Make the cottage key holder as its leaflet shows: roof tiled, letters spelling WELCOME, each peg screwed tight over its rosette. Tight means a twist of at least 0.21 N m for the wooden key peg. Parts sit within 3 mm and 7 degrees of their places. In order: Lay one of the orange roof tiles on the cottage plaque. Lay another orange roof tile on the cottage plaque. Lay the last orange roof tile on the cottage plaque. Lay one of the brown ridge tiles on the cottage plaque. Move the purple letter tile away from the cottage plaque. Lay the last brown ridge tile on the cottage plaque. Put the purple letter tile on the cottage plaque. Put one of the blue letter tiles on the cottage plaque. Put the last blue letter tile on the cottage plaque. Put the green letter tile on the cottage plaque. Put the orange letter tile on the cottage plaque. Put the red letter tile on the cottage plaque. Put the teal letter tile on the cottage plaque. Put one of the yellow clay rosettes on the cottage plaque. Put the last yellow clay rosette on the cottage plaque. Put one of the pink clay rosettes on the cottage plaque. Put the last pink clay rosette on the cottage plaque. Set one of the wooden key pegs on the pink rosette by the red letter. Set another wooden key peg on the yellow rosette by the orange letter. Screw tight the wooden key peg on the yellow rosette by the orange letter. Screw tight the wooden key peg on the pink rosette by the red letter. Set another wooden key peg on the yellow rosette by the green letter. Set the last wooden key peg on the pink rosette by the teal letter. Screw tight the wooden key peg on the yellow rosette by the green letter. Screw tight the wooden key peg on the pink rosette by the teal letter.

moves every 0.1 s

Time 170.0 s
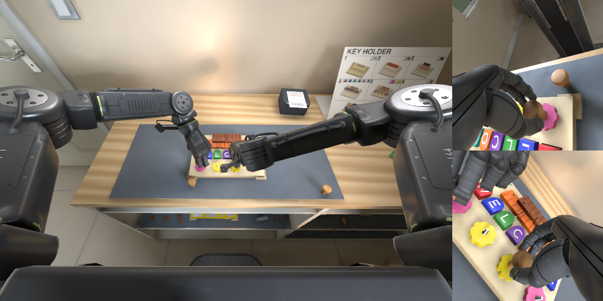C554 R512624330500600500474500597023t515521605i520557605m505557605r492535547l482535543e588552306 L480624331499600500440500580024t513480604i521444605m504443605r491464547l482465542e417552307 E500554

R501500499499439500500t499498500i500502500m500503500 L500500499500440500500t500502500i500497500m500497500e461489478
R501499498499435500500i500502500m500502500 L500499498501436500500
R501498499500441501500e497461498 L500499498500441499500t500501500m500499500
R501497499500450502500e482459503 L500498498501450498500i500499500r500501504l500501503
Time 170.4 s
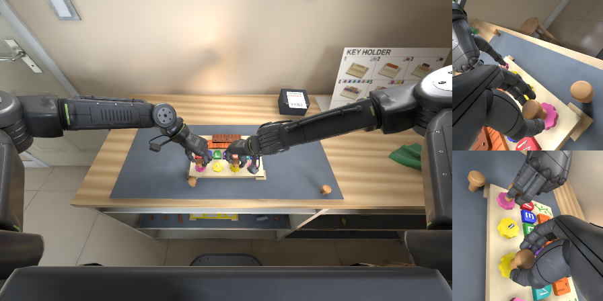C554 R512625330502600499419502559028t514519605i520560605m505560605r492535547l482535543e593541304 L480625331498600500403498526028t513481604i521441605m505441605r491464547l482465542e405548300 E500554

R501497501500461502500m500499500e478466505 L500498499500461498500t499500500m500499500r500501503e489483489
R500497503501471502500 L500499499501470499500i499499500m501499500r500501506l501502505e494486494
R499497503502476502500i500499500m500497499 L500499499500474500500r500500503l500501502e496490496
R499498500501476501500i500498500 L501500498501475500500r500500503l500500501e499491498
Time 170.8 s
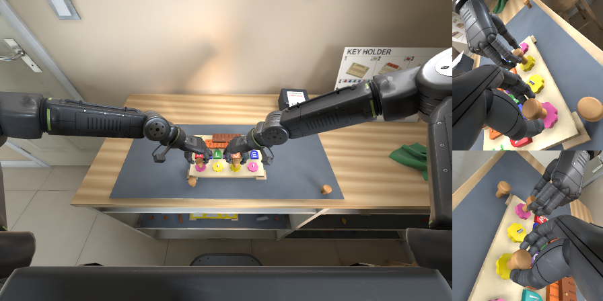C554 R512624331501600500402501521027t514519605i520559605m505559605r492535547l482535543e589535305 L479624331499600500402499482029t513481604i520440605m505440605r491465553l482467547e402542297 E500554

R501499498500475501500t499499500i500499500m501500500r500500502l500499503 L501499499500475500500l500500501e497494497
R501500498499475501500i500500501r500499503 L502499498500476500500r500500502e495501496
R501500498500472501500i500501501m500502501r500499506l501498503 L501499498500472500500
R500499499500466500500l501498503 L501499498500467500500l500500501
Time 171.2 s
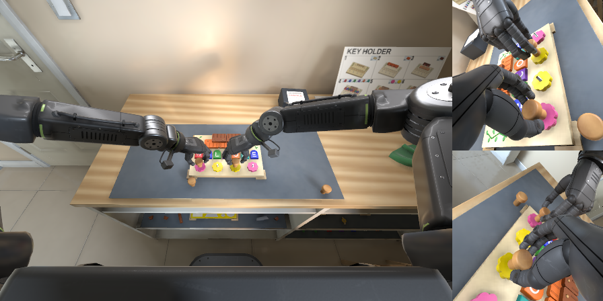C554 R512624331500600500400500492028t513518605i520559606m505560605r492534552l482533546e593547304 L479624331499600499411498455029t513481604i520440605m506440605r491465554l482467548e400542296 E500554

R500499499500457500500l501499502e484526508 L500499499501457500500r500501501l500500501e491519495
R500499499500448500500 L500499501502448500500l501500501
R500500499500441501500r500500501l500500501e460516517 L501499501502440500500l501500501e505540504
R499499499500437501500e450507519 L501498501502436499500e516538512
